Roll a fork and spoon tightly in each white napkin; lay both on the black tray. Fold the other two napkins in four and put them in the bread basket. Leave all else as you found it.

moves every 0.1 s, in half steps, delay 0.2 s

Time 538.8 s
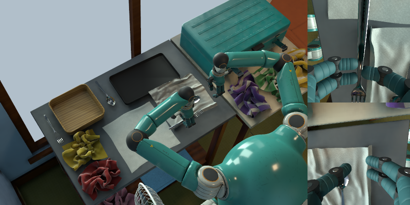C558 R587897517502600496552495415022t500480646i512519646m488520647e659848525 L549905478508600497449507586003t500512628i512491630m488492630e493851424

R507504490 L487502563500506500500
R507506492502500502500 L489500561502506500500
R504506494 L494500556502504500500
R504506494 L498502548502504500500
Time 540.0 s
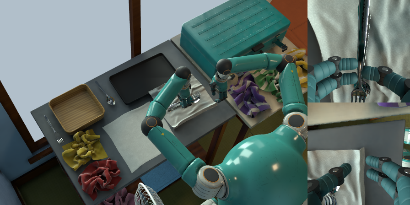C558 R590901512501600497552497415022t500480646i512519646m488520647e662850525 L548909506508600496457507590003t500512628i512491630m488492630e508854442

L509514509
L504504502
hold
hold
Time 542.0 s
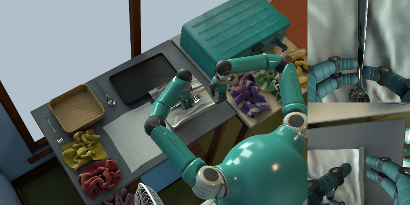C558 R590902511501600497552497415022t500480646i512519646m488520647e661850525 L550918509508600496458507590003t500512628i512491630m488493629e511858444

L500504500t500498499i500502500m500501500
Lt500501500i500499500m500499500
L500506502t500502500i500498500m500498500
Lt500503500i500497499m500497500
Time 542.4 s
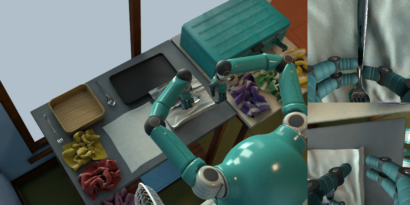C558 R590902511501600497552497415022t500480646i512519646m488520647e661850525 L550918509508600496458507590003t500512628i512491630m488493629e511858444

Lt500504500i500496500m500496500
Lt500507500i500492500m500492500
L500500500498498500500t500505501m500492501
L500498500
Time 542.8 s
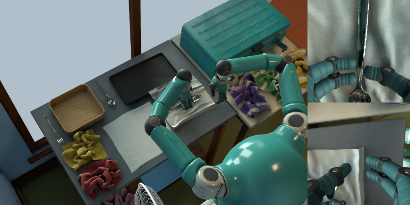C558 R590902511501600497552497415022t500480646i512519646m488520647e661850525 L550919509508600496458507590010t500516629i512488630m488489629e511859444

L498496500500500500500m500496501
L498492500
L500484500
L500478498
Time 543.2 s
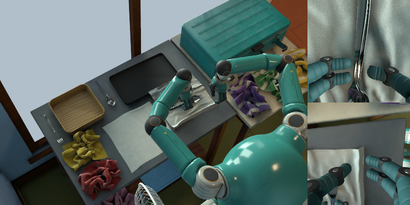C558 R590902511501600497552497415022t500480646i512519646m488520647e661850525 L550918509508600496457507590021t500520630i512482630m488482630e512859444

L498476498
L498476498
L496476494500496502500
L493474487500492504500
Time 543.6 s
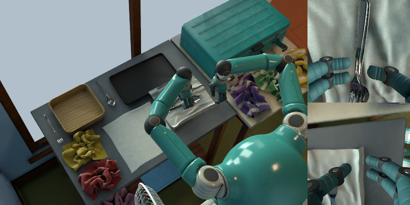C558 R590902511501600497552497415022t500480646i512519646m488520647e661850525 L550914508508600496457507590022t500520630i512481630m488481630e511856444

L486470477500490506500
L481468466500492506500
L477468460500492504500
L477470458500492504500
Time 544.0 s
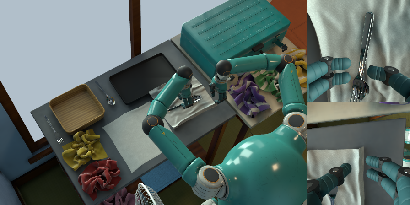C558 R590902511501600497552497415022t500480646i512519646m488520647e661850525 L547907505505600496452505588022t500520630i512481630m488481630e509853442

L484480473500494504500
hold
hold
L500500500500500500500
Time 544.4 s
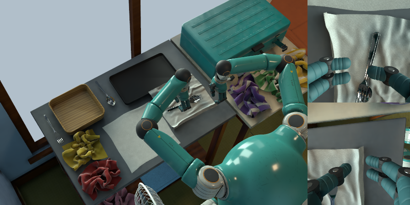C558 R590902511501600497552497415022t500480646i512519646m488520647e661850525 L543902498502600497448504585022t500520630i512481630m488481630e503849437

L500500500
Li500499501
Lt500506506i500493506m500494506
Lt500522515i500477516m500477516
Lt500538517i500458517m500457517
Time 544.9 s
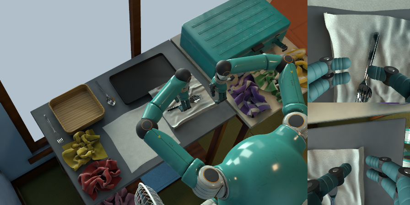C558 R590902511501600497552497415022t500480646i512519646m488520647e661850525 L543902498502600497448504585022t500520630i512481630m488481630e503849437

Lt500546510i500453510m500452510
Lt500534503i500466502
Lt500521498i500482498m500482498
hold
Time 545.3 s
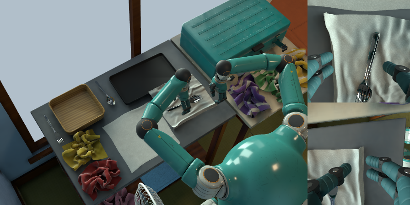C558 R590902511501600497552497415022t500480646i512519646m488520647e661850525 L543902498502600497448504585093t500554647i512444649m488444649e503849437

Lm500498499
Rt500496500i500504500m500503500 L500500498t500496500i500503500m500504500
L497500488t500488500i500511500m500512500
R500502500 L494498475t500488500i500511500m500512500
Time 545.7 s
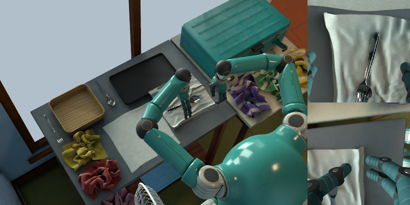C558 R590902511501600497552497415022t500480646i512519646m488520647e661850525 L543902498502600497448504585126t500575646i512427647m488426647e503849437

R500504498 L492498469t500490499i500510499m500511499
L492500469t500493499i500510499m500510499
R500504498 L492500471t500495500i500510500m500511500
L492500473t500495500i500512500m500512500
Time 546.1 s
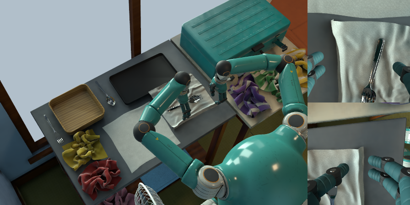C558 R590903511501600497552497415029t500476646i512523647m488522647e661851525 L542902493502600497448504585104t500561646i512439647m488440647e500849433

R500502498 L492500473500500500500t500494500i500512500m500513500
R500502498 L494500475t500493500i500511500m500512500
R500504498 L494498477t500492500i500512500m500512500
L496500478t500491500i500512500m500512500
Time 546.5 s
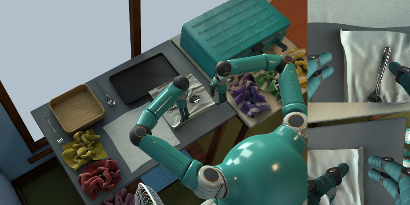C558 R590903511501600497552497415029t500476646i512523647m488522647e661851525 L541902487502600497448503585084t500555646i512453647m488454647e496849429

R500504498 L496500480t500491500i500512500m500512500
L495500482t500491500i500512500m500512500
R500502498 L495500484t500491500i500512500m500511500
R500502500 L497500486t500489500i500505500m500505500
